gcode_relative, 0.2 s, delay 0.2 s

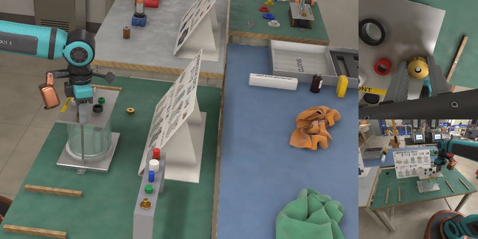R 445 -50 953, 0 0 -100, 10 -99 0, 27. Camera 334 -1427 1841, 24 80 -54, 97 -24 7

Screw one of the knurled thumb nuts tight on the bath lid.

G91 G1 X0.0 Y0.0 Z0.0 A0.0 B0.0 C0.0 S42.2
